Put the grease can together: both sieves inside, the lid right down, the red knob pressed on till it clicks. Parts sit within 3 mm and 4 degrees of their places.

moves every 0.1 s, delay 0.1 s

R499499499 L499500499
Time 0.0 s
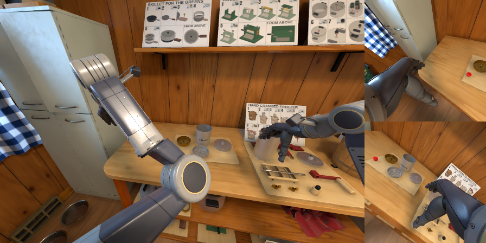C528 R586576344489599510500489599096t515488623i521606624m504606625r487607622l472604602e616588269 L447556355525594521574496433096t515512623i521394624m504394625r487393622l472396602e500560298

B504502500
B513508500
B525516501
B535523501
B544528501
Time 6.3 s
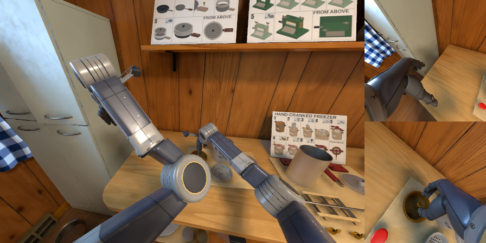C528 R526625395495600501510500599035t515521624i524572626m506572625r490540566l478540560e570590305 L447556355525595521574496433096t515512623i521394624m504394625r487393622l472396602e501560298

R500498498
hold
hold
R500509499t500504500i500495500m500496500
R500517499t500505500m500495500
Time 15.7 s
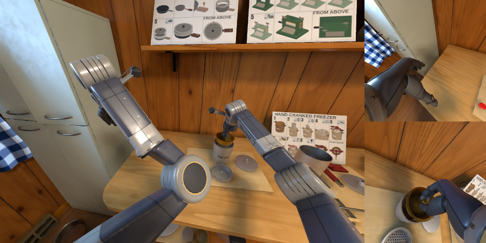C528 R562599398495600502543500590006t515536624i523556625m505558625r490543556l478542551e581576304 L447557355525595521574496433096t515512623i521394624m504394625r487393622l472396602e501560298

R499513498e502505499
R499518499
R500520499
R499521498
R499520498
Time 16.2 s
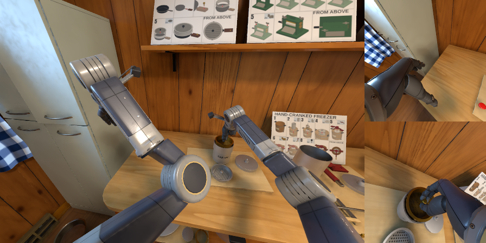C528 R562606398495600502543500590006t515536624i523556625m505558625r490543556l478542551e582580303 L447557355525595521574496433096t515512623i521394624m504394625r487393622l472396602e501560298

R499521499
R500520499
R500516499
R499511499
R499505498
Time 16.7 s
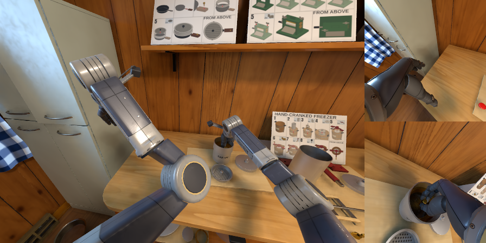C528 R562618398495600502543500590006t515536624i523556625m505558625r490543556l478542551e582586302 L447557355525595521574496433096t515512623i521394624m504394625r487393622l472396602e501560298

hold
hold
hold
Rt500510497i499495498m500495498
R500498499t500501500i500500501m500499500
Rt500499500i500502500m500502500
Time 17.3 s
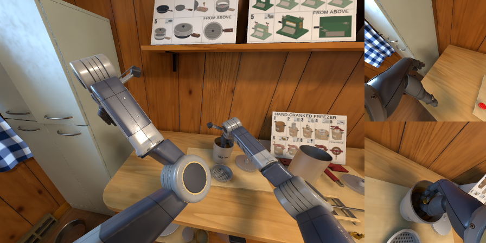C528 R562619398496600502543500590006t515536624i523556625m505558625r490543556l478542551e582587301 L447557355525595521574496433096t515512623i521394624m504394625r487393622l472396602e501560298

R499496499t500498500i500503500m500503500
R499488499t500497499i500504499m500504499
R499479497t500492500i500509500m500508500r500499502l500499501
R497470489501501501500t500489500i500512500m500510500r500498506l501497503e506487501
R494465478501503502500m501508500r500498506l500499504
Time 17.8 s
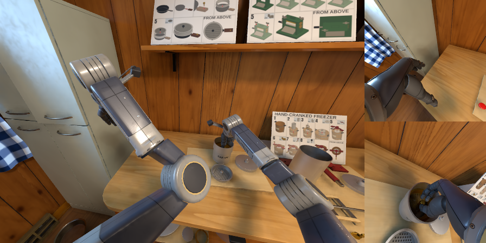C528 R562614398495600502543500590016t515532624i524562625m505563625r490542556l478542551e582585302 L447557355525595521574496433096t515512623i521394624m504394625r487393622l472396602e501560298

R492471464501504503500m501504500r500498504l500499503
R489482455502505504500r500500504l501499506
R489500452502506504500r500500504e519521483
R489515454502506505500e516527481
R492533466502505505500r500500502e510534479
